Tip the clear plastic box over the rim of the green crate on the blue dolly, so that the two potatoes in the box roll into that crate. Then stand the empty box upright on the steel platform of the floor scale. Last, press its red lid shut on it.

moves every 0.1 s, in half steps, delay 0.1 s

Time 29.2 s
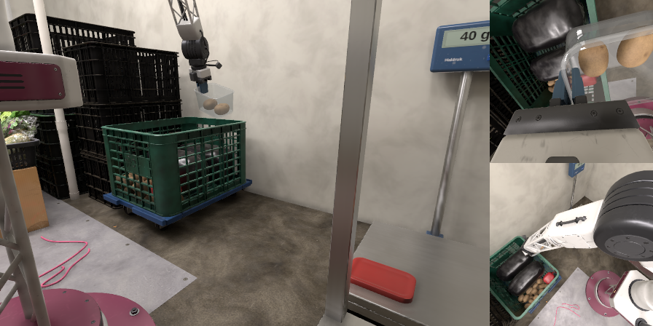C515 R449504585508594533565520427007e419331479

R474482579519532508500
R474486579517532510500
R476490579517532512500
R476494579517530514500
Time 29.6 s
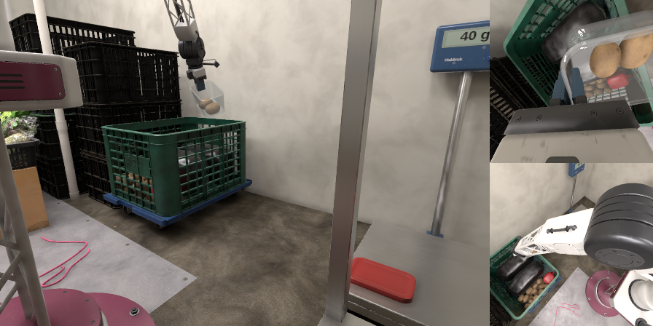C515 R444501600510590542546534418007e416334483

R476494579517530514500
R475498577517530514500
R476500579518528516500
R476506579518526518500
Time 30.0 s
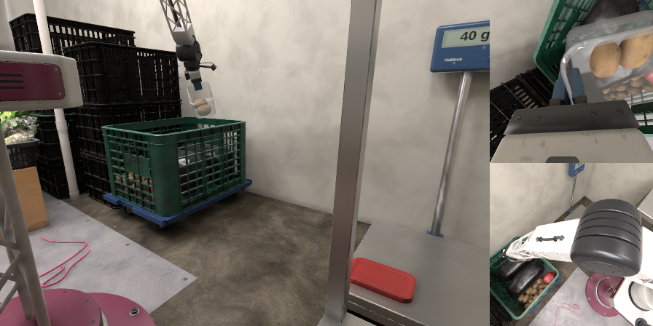C515 R438500617511585552522549416007e412341489

R477506577518526518500
R478508566514524517500e490534537
R482506558512520515500
R488506541509514511500
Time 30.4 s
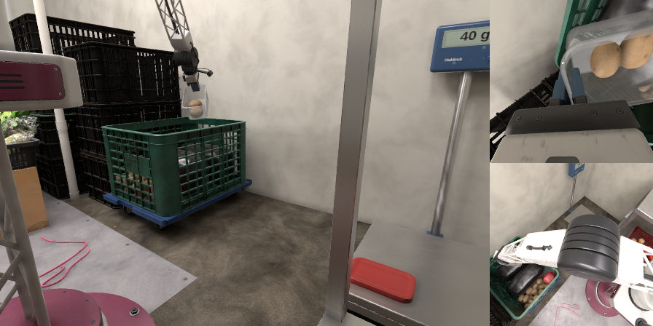C515 R432502633510579561498561421007e409350496

R494502525507508505500
R499502508502504502500
hold
hold
